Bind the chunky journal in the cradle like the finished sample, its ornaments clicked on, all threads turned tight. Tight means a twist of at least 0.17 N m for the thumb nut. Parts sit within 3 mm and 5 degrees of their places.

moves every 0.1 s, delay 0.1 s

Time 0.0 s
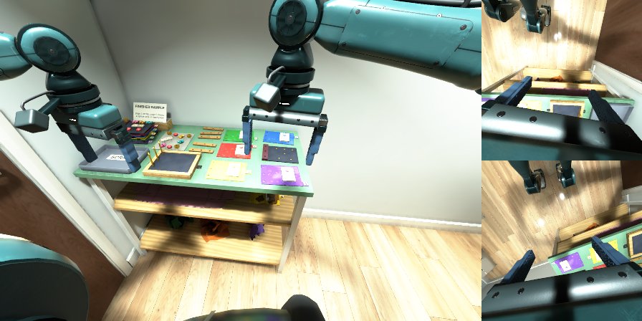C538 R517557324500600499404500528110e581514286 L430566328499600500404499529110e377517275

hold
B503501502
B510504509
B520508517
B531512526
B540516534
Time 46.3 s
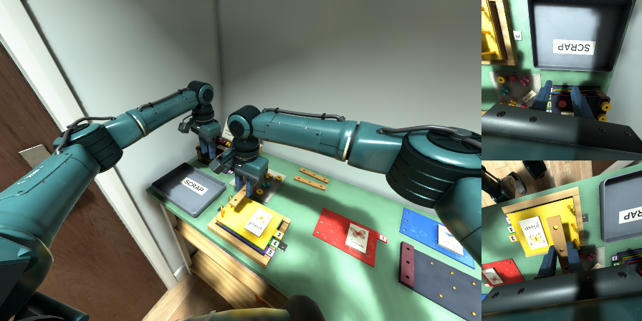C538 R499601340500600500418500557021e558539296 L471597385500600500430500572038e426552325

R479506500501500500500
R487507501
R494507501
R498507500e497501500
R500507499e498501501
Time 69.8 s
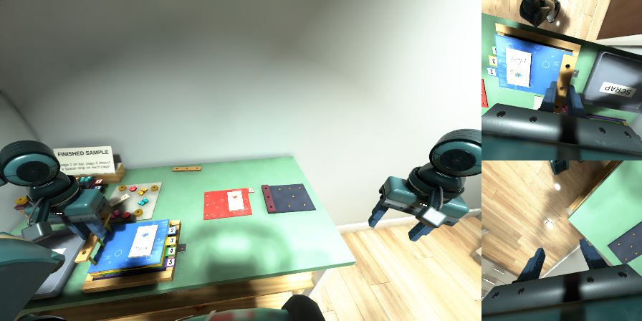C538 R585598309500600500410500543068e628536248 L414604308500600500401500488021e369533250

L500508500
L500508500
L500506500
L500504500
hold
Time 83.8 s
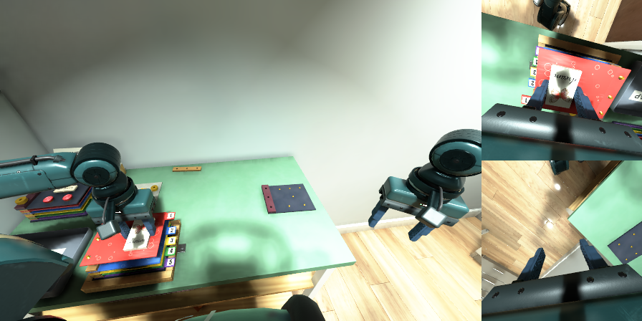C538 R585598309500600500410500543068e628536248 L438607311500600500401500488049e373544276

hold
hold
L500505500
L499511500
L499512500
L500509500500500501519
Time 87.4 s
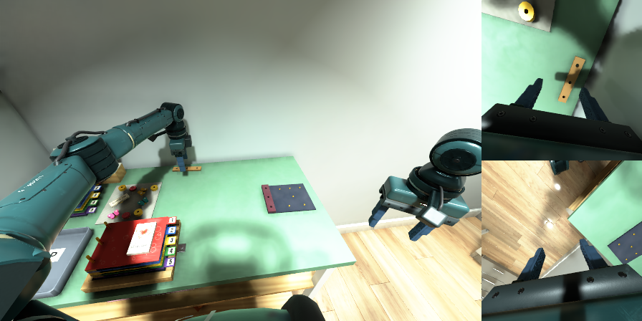C538 R585598309500600500410500543068e628536248 L443616395500600500486500599072e422558323

L500501501
hold
hold
hold
L501507499500500500509
L501515499
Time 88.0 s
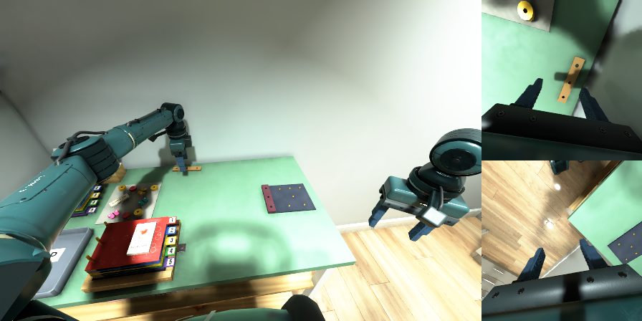C538 R585598309500600500410500543068e628536248 L443617396499600500486500599072e423558323

L501519499
L502518500
L501517500
L500514500500500500460
L500508500500500500460
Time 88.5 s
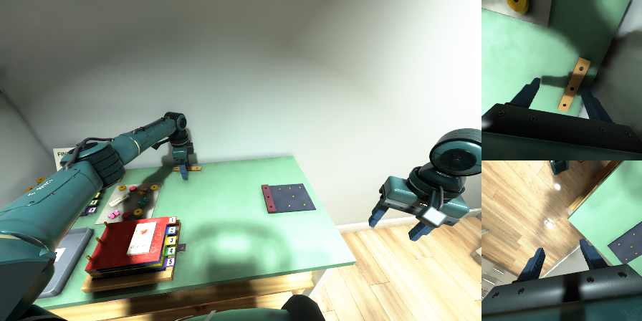C538 R585598309500600500410500543068e627536248 L443626396500600500486500599080e425562323

L500503499500500500460
L500500500500500500460
L500500500500500500460
L501500500500500500460
hold
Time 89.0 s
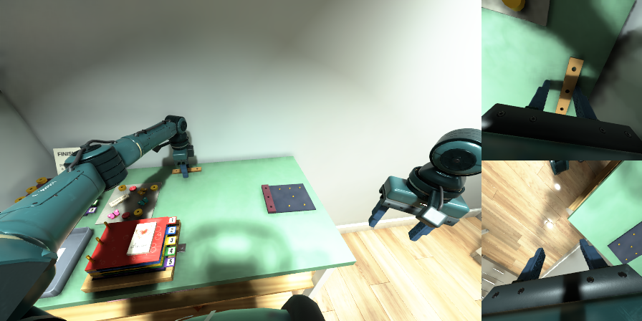C538 R585598309500600500410500543068e628536248 L443627395500600500486500599040e426563323

hold
hold
hold
L500498500
L500491500e495493499
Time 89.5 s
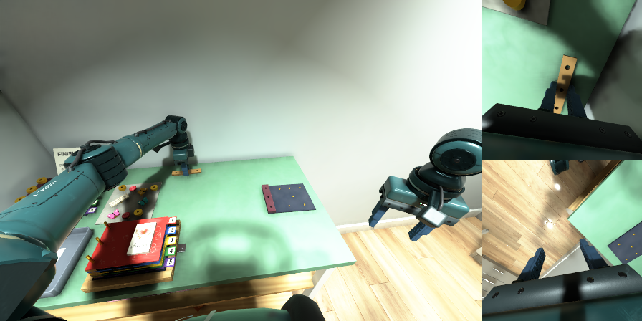C538 R585598309500600500410500543068e628536248 L443627395500600500486500599021e426563323

L500481499500499500500e491488500
L498470495500495500500
L497463489500489499500
L494461478500482500500
L492464467500476500500
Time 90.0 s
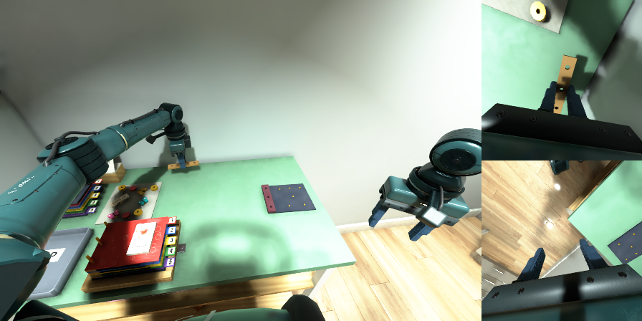C538 R585598309500600500410500543068e627536248 L442614392500600500474500597021e418557322

L489471458500473500500
L488479453499472500500
L488485449499472500500
L488489448499472500500
L487493447499472500500e464490464
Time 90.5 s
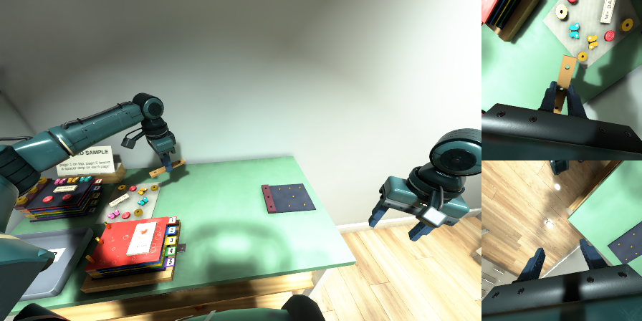C538 R585598309500600500410500543068e627536248 L437602368499600501432499573021e395554308

L487496448499472500500
L487498448499472499500
L487500448499472499500
L487500448500472500500
L487500448499472500500
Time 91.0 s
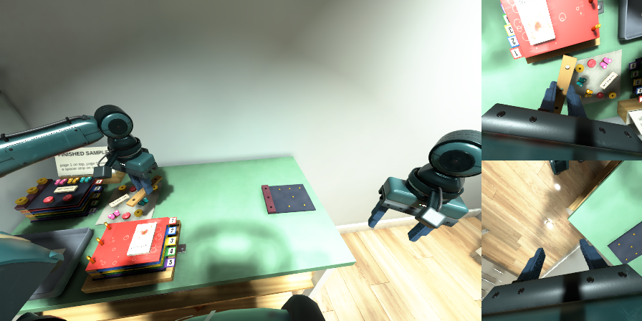C538 R585598309500600500410500543068e628536248 L429601337500600501403500525021e376547284

L488500452499474500500
L490500458499477500500e487486462
L492500468500483500500
L495500479500489500500
L498500490
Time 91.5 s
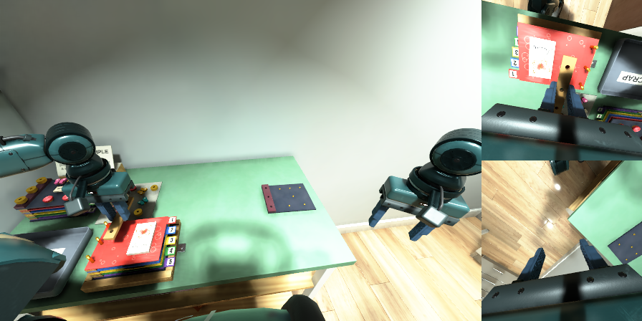C538 R585597309500600500410500543068e628536248 L424600318500600501400500490021e370539267

L499500497499498500500
hold
L500500501500500500500
L499500500
L493501495
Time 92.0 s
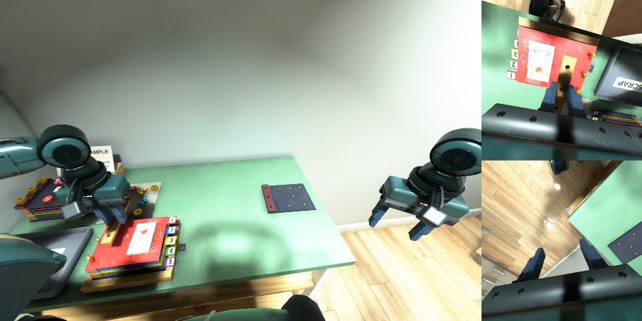C538 R585597309500600500410500543068e628536248 L424600316500600500401500487021e370538265

L486502489
L481503484
L479504482
L483506486
L488507491e499497483
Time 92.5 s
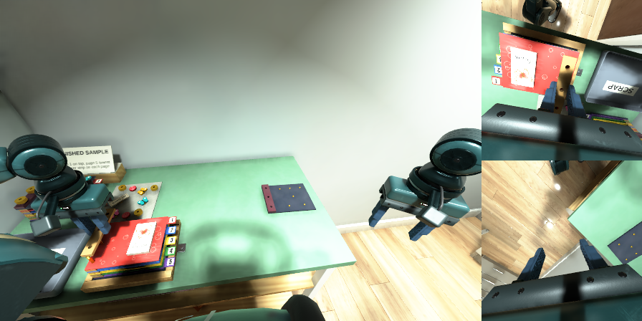C538 R585597309500600500410500543068e628536248 L415602309500600500401500487021e369532252

L494507496
L498507499
L500507500
L500507500
L500509500
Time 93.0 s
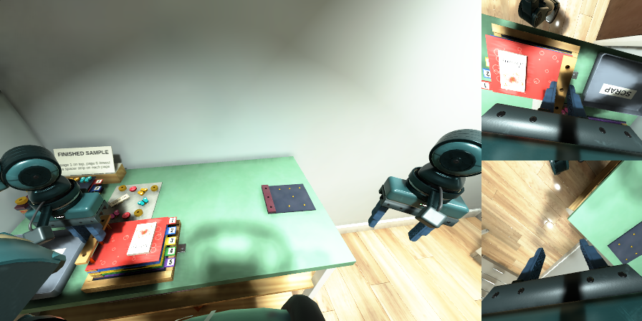C538 R585598309500600500410500543068e627536248 L414605308500600500401500488021e369533250

L500512500
hold
hold
L501504500
L501496500
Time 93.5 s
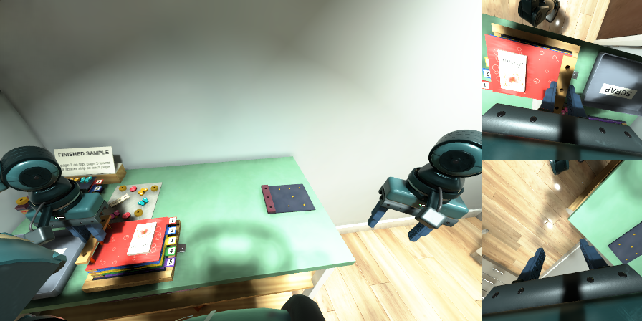C538 R585598310500600500410500543068e627536248 L413605308500600500401500488021e369533251

L504489503
L509484506
L517489513
L523497518
L521500517
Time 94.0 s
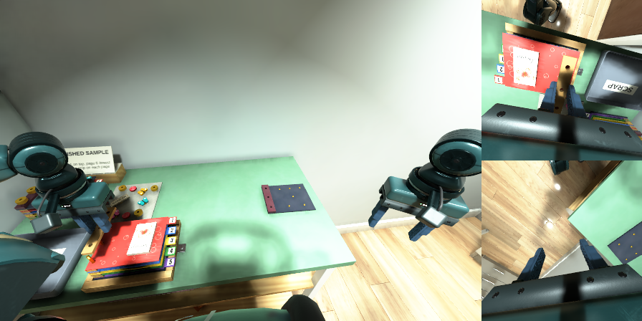C538 R585598309500600500410500543068e628536248 L419600312500600500401500488021e369535255

L516500513
L508500506
L503500502
hold
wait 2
L493501495
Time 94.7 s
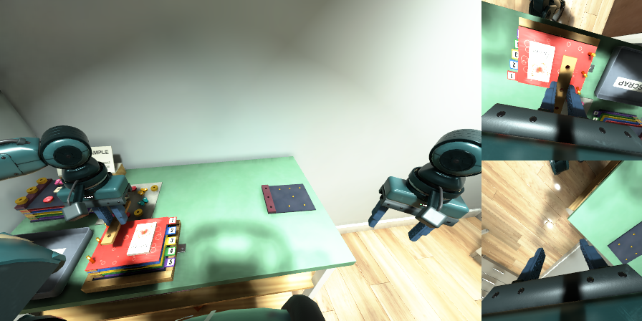C538 R585598309500600500410500543068e628536248 L424600316500600500401500488021e370539265

L485502489
L480503484
L479504482
L483506486
L488508491
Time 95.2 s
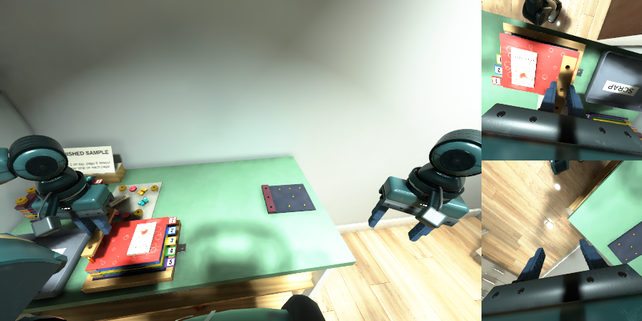C538 R585598309500600500410500543068e628536248 L416602309500600500401500487021e369534254

L494508496e500500494
L498507498e499503497
L500507500
L500507500
L500508500
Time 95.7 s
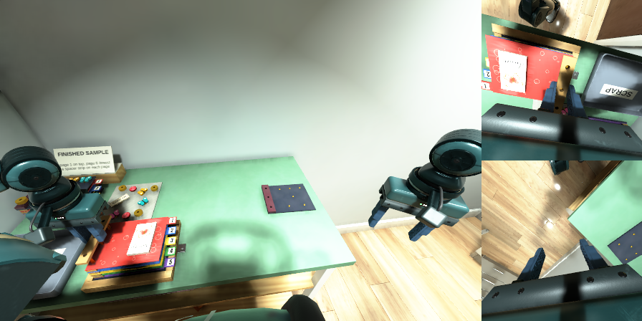C538 R585598309500600500410500543068e627536248 L414606308500600500401500488021e369533250

L500507500
L500504500
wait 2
L500500500
L500498500
hold
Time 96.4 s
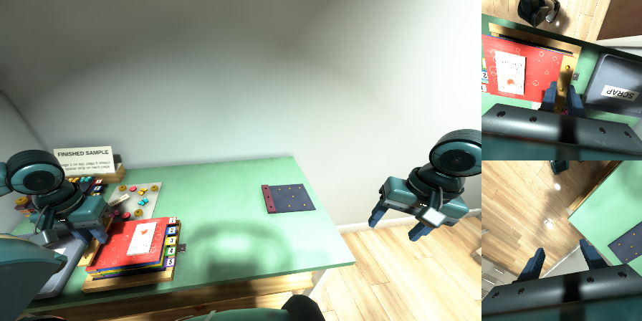C538 R585598309500600500410500543068e628536248 L414607308500600500401500487021e369533251

L500500501
L499503501
L499504500
hold
hold
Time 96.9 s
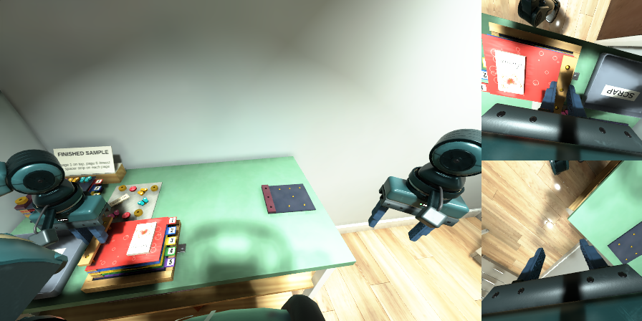C538 R585598309500600500410500543068e627536248 L414607308500600500401500487021e369533251

L500500500
L500498500
hold
L500500500
L500503500
L500504500
